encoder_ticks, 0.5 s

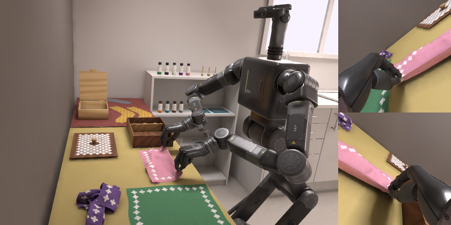R joints 45 42 -88 117 -17 -75 93, 443 -128 45, 42 0 -91, 91 0 42, 0, tips 14 41 125, 24 49 125, 7 52 125, -10 43 56, -22 42 51. L joints 26 38 -65 117 -20 -70 77, 444 122 45, 41 0 -91, -91 0 -41, 0, tips 16 -40 125, 25 -49 125, 5 -49 125, -10 -43 56, -22 -42 51. Torso joints 344. Base. Camera 788 1104 587, -27 -92 -28, -96 25 7
2561,2531,1042,3384,1856,1192,3111,0,14,41,125,24,49,125,7,52,125,-10,43,56,-22,42,51,2343,2481,1307,3380,1818,1248,2921,0,16,-40,125,25,-49,125,5,-49,125,-10,-43,56,-22,-42,51,344,0,0,2048

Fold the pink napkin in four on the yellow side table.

2490,2529,1005,3381,1696,1164,3173,0,16,61,117,21,40,121,6,43,121,-11,43,56,-21,42,51,2271,2491,1269,3379,1649,1262,3006,0,17,-59,118,21,-41,122,5,-42,121,-10,-42,56,-21,-41,51,343,0,0,2048
